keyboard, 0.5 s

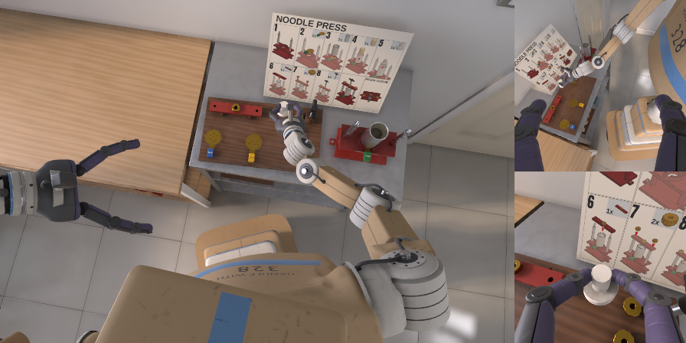R 85 1036 424, -12 58 81, 99 0 14, 17, tips 0 -15 145, 0 18 146. L -205 557 85, 75 64 16, 20 1 -98, 126, tips 0 75 146, 0 -74 147. Base. Camera 1921, 0 98 19, 100 0 0

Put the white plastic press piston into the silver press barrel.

R> d49 r96 s20 e7 x15
